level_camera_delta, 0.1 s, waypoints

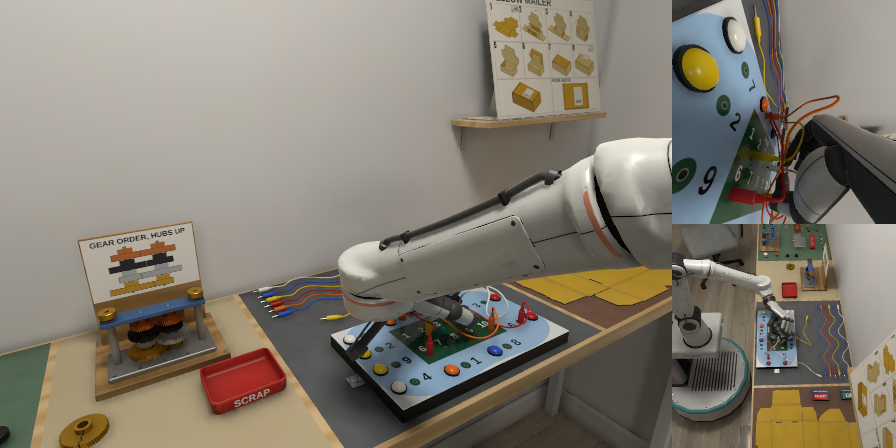R 217 365 625, 80 57 19, -15 -13 98, 3, tips 24 48 154, 26 85 157, 9 61 105, -14 57 94, -30 55 85. Base. Camera 419, -1 31 95, 100 3 0

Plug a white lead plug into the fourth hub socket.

R500500500500500499497t500505500i500495500m500500500r500500500l500500500 B499500500
